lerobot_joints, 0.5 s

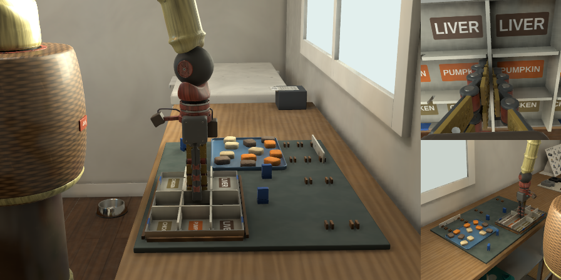R joints 21 34 47 86 2 14 -25, 493 -169 44, 0 1 -100, 4 -100 -1, 3. Torso joints 423. Camera 583 -1283 487, -5 96 -28, 100 5 -2
{"j1.pos": 20.5, "j2.pos": 33.7, "j3.pos": 46.9, "j4.pos": 85.6, "j5.pos": 2.4, "j6.pos": 13.9, "j7.pos": -24.9, "grip.pos": 2, "t1.pos": 423.0}

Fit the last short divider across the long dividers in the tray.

{"j1.pos": 20.5, "j2.pos": 33.8, "j3.pos": 46.9, "j4.pos": 85.6, "j5.pos": 2.4, "j6.pos": 13.9, "j7.pos": -24.8, "grip.pos": 16, "t1.pos": 422.9}
